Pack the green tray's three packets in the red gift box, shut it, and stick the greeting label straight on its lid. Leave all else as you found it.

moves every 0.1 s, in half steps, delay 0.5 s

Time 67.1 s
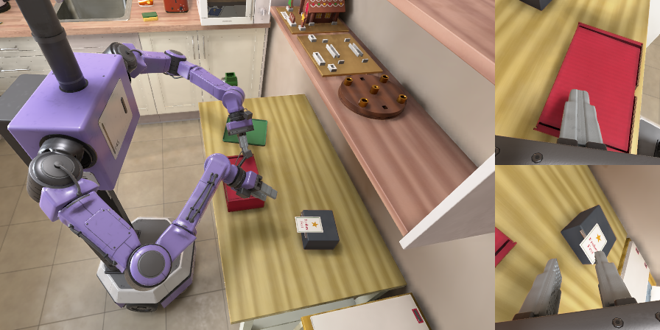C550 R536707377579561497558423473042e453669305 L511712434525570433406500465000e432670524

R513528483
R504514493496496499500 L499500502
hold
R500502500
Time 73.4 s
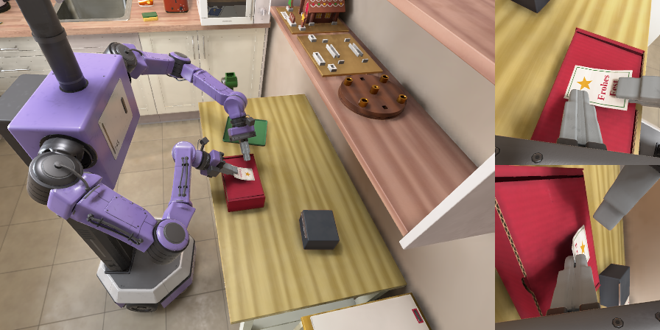C550 R501719415581557515556418511000e459676324 L513715425524571434406499465000e438672518

L501528498e494518490
L500518500
R500500500501500502514 L500516500
R502496501
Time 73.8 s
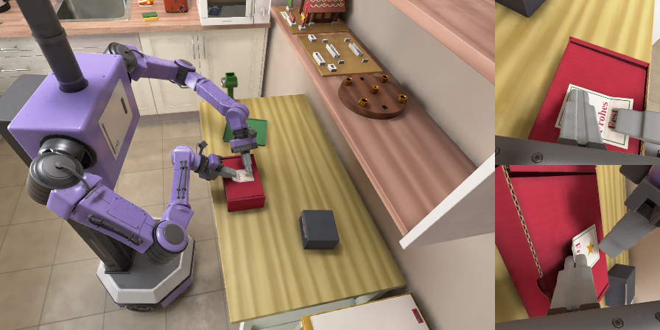C550 R500722415581557515556418511000e458677324 L515720416524571434406499466000e443676512

R506492502
R506492502
R504494501
R492498498
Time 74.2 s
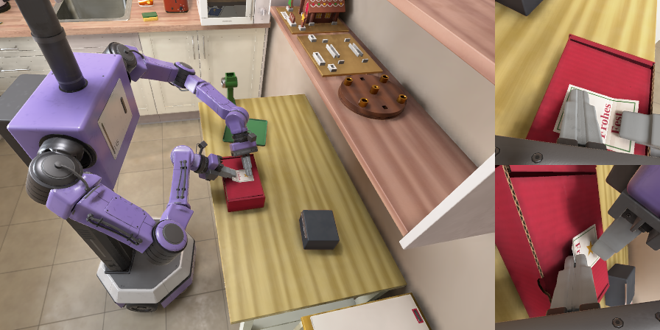C550 R500722415581557515556418511011e458677324 L515722415525570433406500466000e442678511

R477498494 L499512502
R456482480 L498498501
R444462462500500500528e497484466 L489486501
R454444434e491470435 L472484497
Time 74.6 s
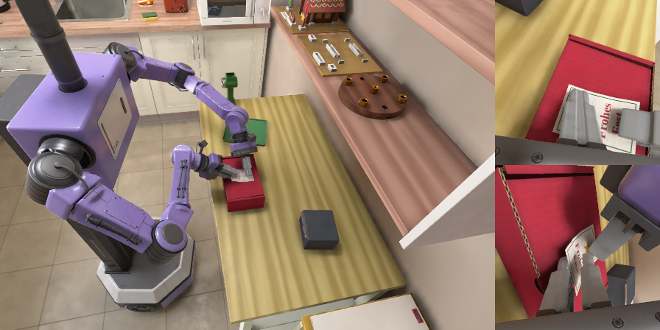C550 R501721415580557515557418510014e458677324 L515722415525570433406500466000e442678511

R471434409498500499540e479460409 L455488492
R494438391498500499539e463454391 L456510492
R509450389498500499523 L472526495
R515466407 L492526498
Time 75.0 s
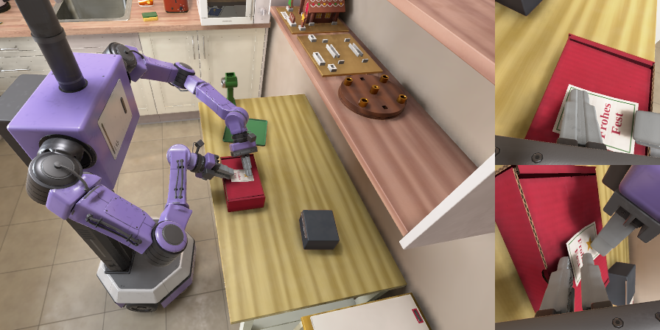C550 R494718412580558515557418510042e458675321 L514722415524570433406500465000e442678511

R514478433 L498514499
R510488463 L498498499
L490486499
L469484494
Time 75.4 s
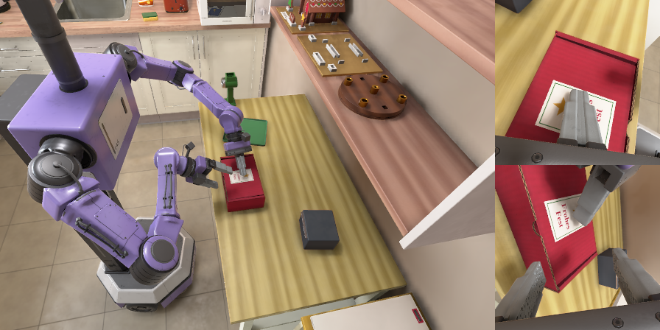C550 R492709397580558515557418511094e453669305 L508722414524571434406500465000e439678513

R500500500 L451488491
L453510491
L471526494
L490526497
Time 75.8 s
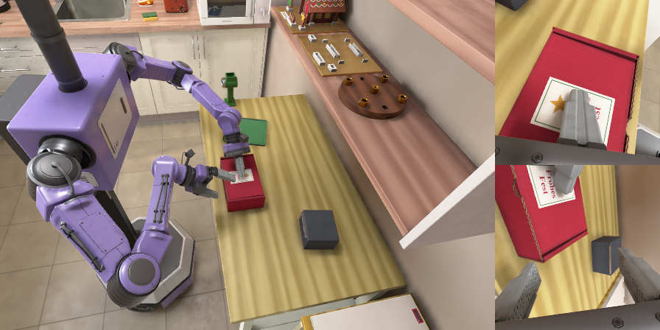C550 R494706388580558515557418511094e448665297 L508723414524571434406500465000e439677514

hold
hold
hold
hold
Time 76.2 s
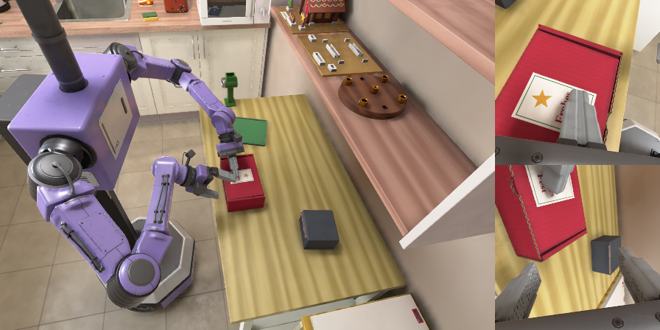C550 R493706388580558515556418511094e448665297 L501723413525571433406500465000e437677516

hold
R504502501
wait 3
L499504504
L498492508501500502510
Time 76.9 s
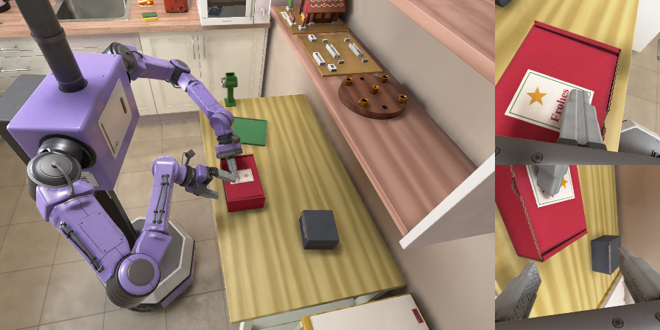C550 R493706388580558515556418511094e448665297 L501723413525570433406500465000e436678516

L499468520501500502509
L502444538502498501527e490470528
L504430561e478460542
L504432584500500500540e466452551
L506436599500500500529e458444555
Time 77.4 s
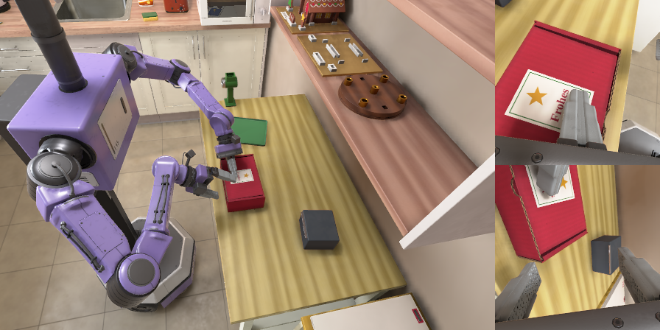C550 R494706388580558515557418511094e449665297 L500723413524570433406500465010e436677516

L507438603500502500525e454442554
R500500500 L509444598
L508450587500500500507
L505462566500500500500
